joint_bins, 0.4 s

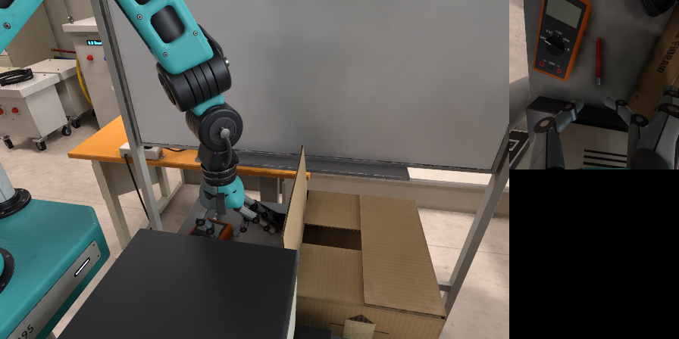R joints -40 42 122 0 15 22, 332 258 829, 0 0 -100, 95 30 0, 27, tips 0 -22 121, 19 86 108, 0 20 123, -19 86 108. Camera 509 -192 1270, -21 82 -53, 97 23 -4

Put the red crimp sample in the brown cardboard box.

131 166 115 127 103 132 70 128 128 128 128 128 128 128 128 128 128 128 128
